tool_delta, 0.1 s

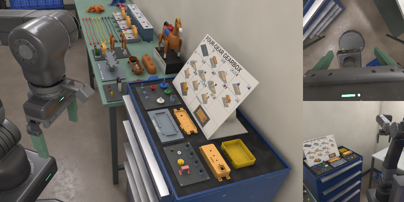R -185 439 419, 0 100 0, -30 0 -95, 110. Base. Camera 771, 4 62 78, 100 -6 0

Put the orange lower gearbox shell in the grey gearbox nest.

R501499500 B518530501
